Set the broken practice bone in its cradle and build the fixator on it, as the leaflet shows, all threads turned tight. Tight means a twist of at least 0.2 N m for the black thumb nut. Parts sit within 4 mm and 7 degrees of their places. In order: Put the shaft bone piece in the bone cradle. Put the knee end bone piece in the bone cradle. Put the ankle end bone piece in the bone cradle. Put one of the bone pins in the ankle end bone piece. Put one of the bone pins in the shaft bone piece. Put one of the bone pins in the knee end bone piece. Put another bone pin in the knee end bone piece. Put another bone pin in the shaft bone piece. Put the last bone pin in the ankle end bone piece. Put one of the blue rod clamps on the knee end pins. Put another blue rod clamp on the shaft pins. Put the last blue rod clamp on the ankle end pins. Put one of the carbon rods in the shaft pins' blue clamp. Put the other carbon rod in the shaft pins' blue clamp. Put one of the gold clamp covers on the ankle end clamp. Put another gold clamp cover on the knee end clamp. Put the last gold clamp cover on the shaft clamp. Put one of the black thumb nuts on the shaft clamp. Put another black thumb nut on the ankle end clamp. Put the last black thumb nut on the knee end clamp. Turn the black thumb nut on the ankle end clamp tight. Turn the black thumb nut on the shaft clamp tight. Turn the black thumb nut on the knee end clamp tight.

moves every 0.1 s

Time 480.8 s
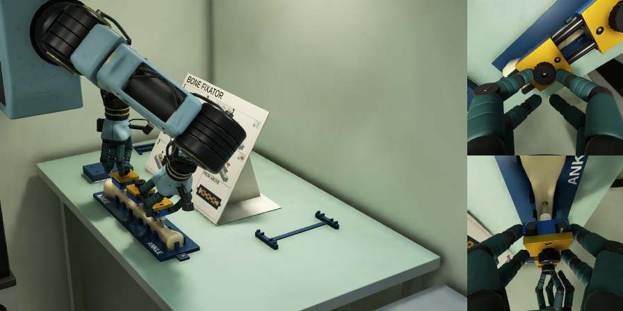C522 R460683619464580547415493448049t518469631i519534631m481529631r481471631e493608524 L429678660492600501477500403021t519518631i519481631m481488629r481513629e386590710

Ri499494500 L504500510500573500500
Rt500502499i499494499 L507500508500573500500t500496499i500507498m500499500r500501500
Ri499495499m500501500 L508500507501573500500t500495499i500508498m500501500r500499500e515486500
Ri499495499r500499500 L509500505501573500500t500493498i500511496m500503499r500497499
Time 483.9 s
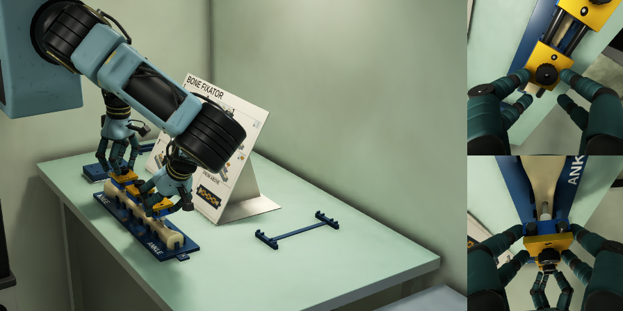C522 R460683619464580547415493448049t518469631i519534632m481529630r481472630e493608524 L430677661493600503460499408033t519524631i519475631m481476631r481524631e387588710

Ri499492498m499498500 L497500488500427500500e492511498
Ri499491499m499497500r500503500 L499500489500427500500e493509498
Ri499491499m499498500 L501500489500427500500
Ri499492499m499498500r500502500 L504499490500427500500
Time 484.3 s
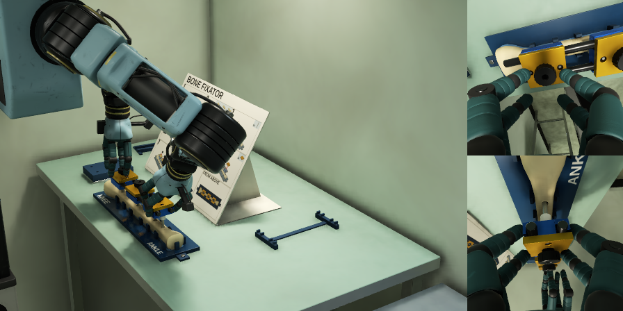C522 R460683619464580547415493447048t518469631i519534631m481528631r481472630e493608524 L430677657493600496542499409033t519524631i519475631m481476631r481524631e385592709

Ri499492499m499499500 L505500490500427500500
Rt500503500i499493499m499499500r500501500 L507500492500427500500
Ri499493499m499499500 L509500494500427500500
Ri499493499m499500500 L510500497500427500500e494509497
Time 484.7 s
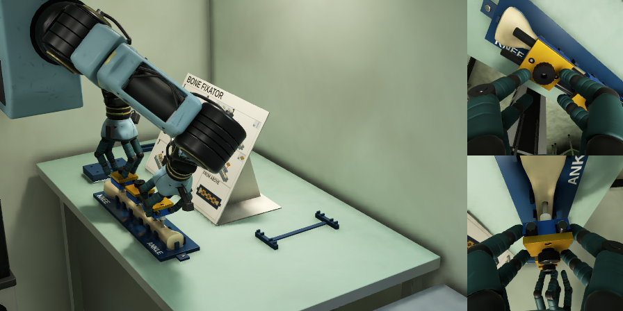C522 R460683619464580547415493447048t518469631i519534631m481528631r481472631e493608524 L433677655498600492596500471033t519524631i519475631m481476631r481524631e381596708

Ri499493499m499500500 L510500499500427500500e495508497
Ri499494499m499500500r500501500 L510500501500427500500
Rt500503500i499494499m499500500 L509499503500427500500
Rt500502500i499494499 L508499505500427500500
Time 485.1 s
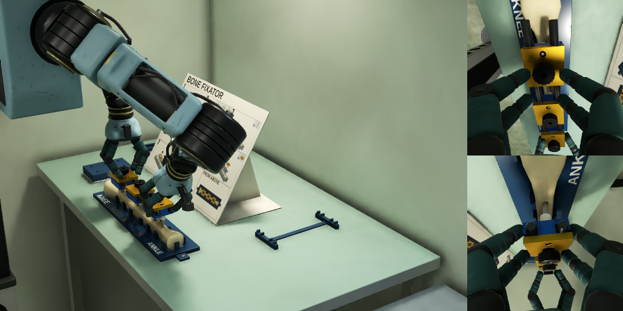C522 R460683619464580547415493448049t518469631i519534631m481529631r481472631e493608524 L436677655504600493585500553033t519524631i519475631m481476631r481524631e379599707

Ri499494499 L506500507500427500500
Ri499494499r499500500 L505500508500427500500e494509495
Ri499494499 L503501509500427500500e495509495
Ri499494500 L501501510500427500500e495509495
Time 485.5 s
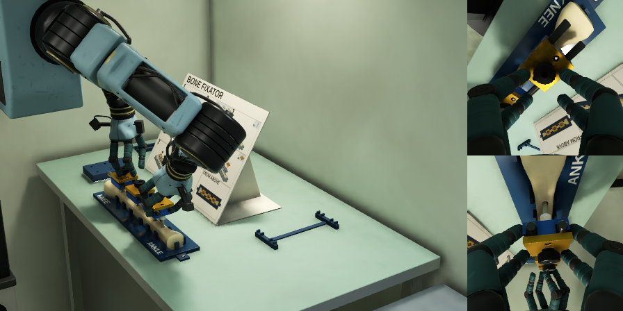C522 R460683619464580547415493448049t518469631i519534631m481529630r481472631e493608524 L438677658508600499517500599033t519524631i519475631m481476631r481524631e377602705

Ri499494500 L499501509500432500500e494510495
Ri499494500r500501500 L498501508501439500500e495509495
Ri499494499 L497501505501455500500
Ri499494499 L498501503500473500500
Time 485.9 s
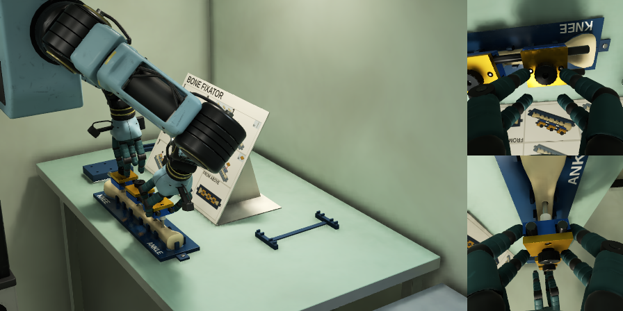C522 R460683619464580547415493448049t518469631i519534631m481529630r481472631e493608524 L438678661507600504453500588033t519524631i519475631m481476631r481524631e375605704

Ri499494499
Ri499494500
Ri499494500
Ri499494500
Ri499494499m500501500 Lt500494500i500505500m500504500r500495500
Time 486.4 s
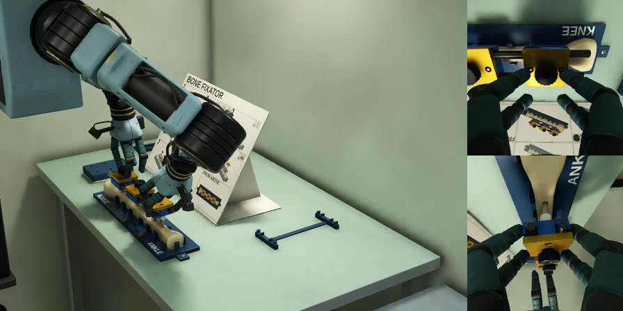C522 R460683619464580547415493447049t518469631i519534632m481529630r481472631e493608524 L438678661506600504448500585033t519524631i519475631m481476631r481524631e374606703

Ri499495499r499500500 L499499500
Ri499495499 Lt500494500i500505500m500504500r500495500
Ri499495499 Lt500499500i500505500m500504500r500496500
Ri499494499m500500501 L499499499t500496498i500506498m500505498r500495498
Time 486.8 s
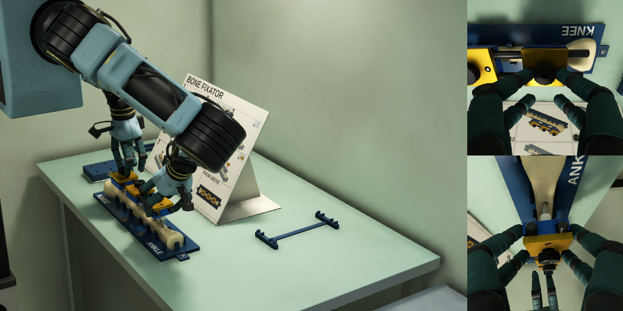C522 R460683619464580547415493448049t518469631i519534631m481529630r481472631e493608524 L438678661506600504448500586024t519519632i519479631m481480631r481519631e374605704

Rt500503499i499493499m500499500r500501500 Lt500489496i500516494m500514495r500486495
Ri499493499 Lt500483493i500523490m500521491r500479491
Ri499493499 Lt500485494i500521491m500517493r500483493
Ri499493499 L499499499501502500500m500509497r500490496
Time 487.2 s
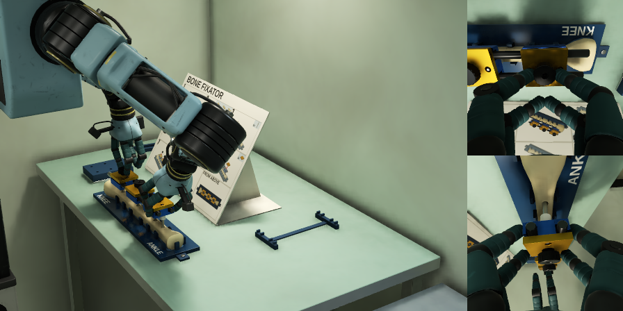C522 R460683619464580547415493447049t518469631i519534631m481528630r481472631e493608524 L438678661507600504448500586020t519517630i519481631m481494626r481506626e374605704

Rt500504499i499492499m500499500r500503499 L500499498501513500500t500488496i500518493m500503499r500497499
Ri499491499m500498500 L501499496500527500500t500490497i500515495m500501500r500499500
Rt500505500i499491499r500504500 L501499493500546500500t500491498i500513496m500499501r500501501
Ri499491499m500497500r500503500 L501499490500560500500t500492498i500511496m500498501r500502501
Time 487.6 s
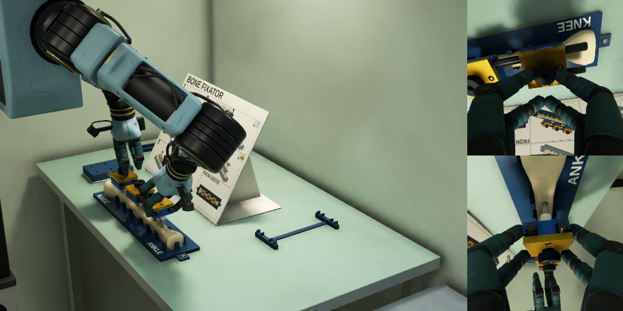C522 R460683619464580547415493447048t518469631i519534631m481528630r481472630e493608524 L438678660507600503472500596020t519517631i519481631m481493627r481507627e375605704

Rt500504500i499491499 L499500489500569500500t500494498i500510497m500496501r500503501
Ri499492499m500498500r500502500 L498500489500572500500t500495499i500508498m500495502r500505502e509489506
Rt500503499i499493499m500499500r500501500 L495500490500573500500t500497499i500506498m500494502r500506502e509488507
Rt500502499i499494499m499500500r500499500 L493499491500573500500i500505498m500494502r500506502e509488506
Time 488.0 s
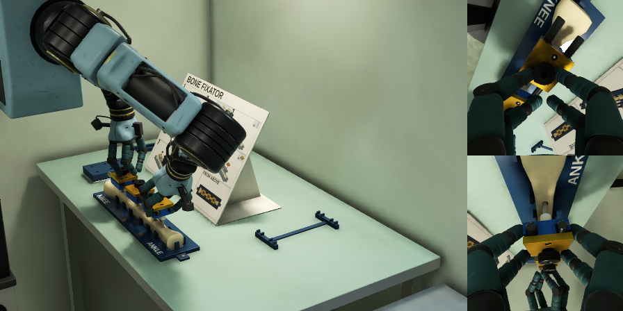C522 R460683619464580547415493447048t518469631i519534631m481528631r481472631e493608524 L438678657507600497550499587021t519517631i519480631m481488629r481511629e378602706

Rt500502500i499495500m500501500 L491500493500573500500t500497499e508489505
Ri499495500 L490500494500573500500
Rt500504500i499492499m500498500r500503500 L489500496500573500500t499495498i500509497m500502499r500498499
Ri499491499m500497500r500504499 L489500498500573500500t499493498i500512496m500505498r500495498
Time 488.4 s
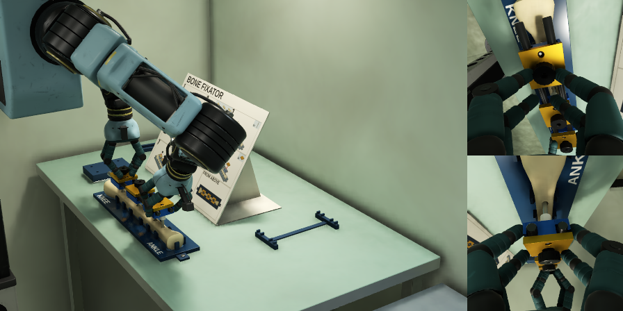C522 R460683619464580547415493448049t518469631i519534631m481529631r481471631e493608524 L435678655502600493598499521021t519517631i519480631m481485630r481514630e380598707

Ri499491499 L489500501500573501500i500513496m500507498r500493498
Rt500503499i499493499m500499500r500501499 L490499503500573500500t500492498i500514496m500506498r500494498e510488504
Rt500502499i499494499m499500500r500499500 L490499505500573501500i500513496
Ri499495499m500501500 L491499507500573500500t500493498i500511497m500501500r500500499
